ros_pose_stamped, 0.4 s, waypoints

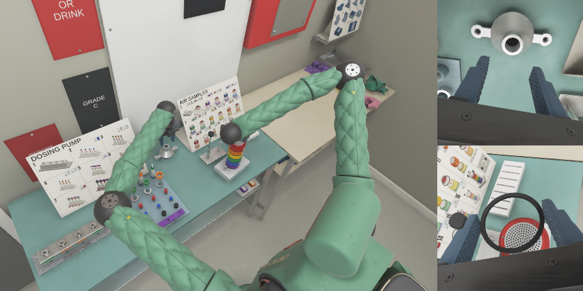R 664 -269 264, 32 -71 -63, -91 -40 0, 75. L 910 -22 120, 0 0 -100, -10 -100 0, 50. Base. Camera 130 460 1152, 44 -49 -75, -64 -76 12
right_pose: {position: {x: 0.6639, y: -0.2686, z: 0.2636}, orientation: {x: 0.755, y: -0.493, z: 0.363, w: 0.234}}
right_gripper: {position: 0.0748}
left_pose: {position: {x: 0.9095, y: -0.0217, z: 0.1202}, orientation: {x: -0.999, y: 0.049, z: 0.001, w: 0.001}}
left_gripper: {position: 0.0502}
base: {forward: 0.0000, left: 0.0000, turn_left: 0.000}

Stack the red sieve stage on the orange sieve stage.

right_pose: {position: {x: 0.6505, y: -0.2537, z: 0.2537}, orientation: {x: 0.745, y: -0.477, z: 0.391, w: 0.252}}
right_gripper: {position: 0.0718}
left_pose: {position: {x: 0.9108, y: -0.0204, z: 0.1157}, orientation: {x: -0.999, y: 0.043, z: 0.001, w: 0.000}}
